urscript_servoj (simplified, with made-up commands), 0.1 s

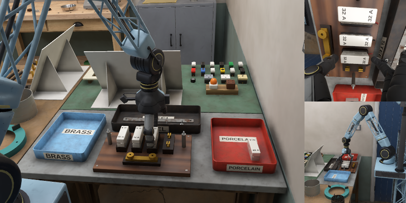R joints 24 29 -2 119 2 32 -31, 564 -241 61, 0 0 -100, 100 6 0, 98, tips 0 -62 176, 30 125 157, 0 59 178, -30 125 157. Torso joints 469. Camera -278 -450 686, 84 20 -50, 20 -98 -6
servoj([0.4119, 0.5057, -0.0402, 2.0805, 0.0332, 0.5595, -0.5399])
rq_move(91)
set_thumb([0.000, -0.062, 0.176])
set_index([0.030, 0.125, 0.157])
set_middle([0.000, 0.059, 0.178])
set_ring([-0.030, 0.125, 0.157])
set_torso([0.469])

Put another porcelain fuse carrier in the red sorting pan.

servoj([0.4184, 0.5108, -0.0363, 2.0786, 0.0371, 0.5565, -0.5469])
rq_move(90)
set_thumb([0.000, -0.063, 0.175])
